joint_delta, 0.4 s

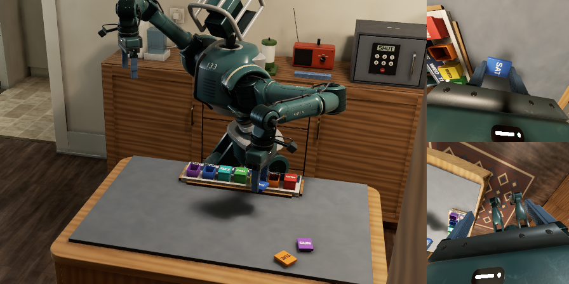R joints 132 4 -100 71 -48 98 -114, 415 31 296, 0 0 -100, 0 -100 0, 110. L joints 73 124 -71 107 101 -92 113, 185 592 101, 0 0 -100, 79 61 0, 47. Torso joints 302. Base. Camera 874 1857 905, -36 -83 -43, -92 38 3

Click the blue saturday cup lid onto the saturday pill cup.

L486463559673527501799492 B500500500
